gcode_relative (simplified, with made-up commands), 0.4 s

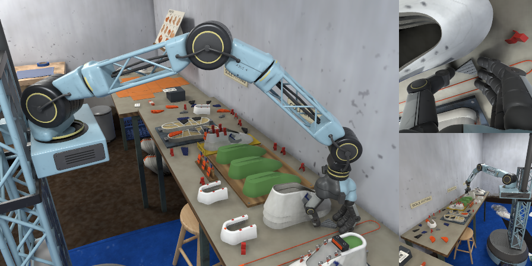R 758 -484 24, 0 0 -100, 85 -52 0, 51, tips 0 -36 175, 30 34 178, 0 38 178, -30 34 177. Base. Camera 66 -983 717, 39 81 -44, 89 -45 -3

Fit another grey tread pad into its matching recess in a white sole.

G91 G1 X0.3 Y2.9 Z70.4 A-0.1 B-0.1 C-0.5 S35.6
M100 (index) 0.0 -1.0 0.6
M100 (middle) 0.0 -1.7 -0.8
M100 (ring) 0.0 -0.9 0.6
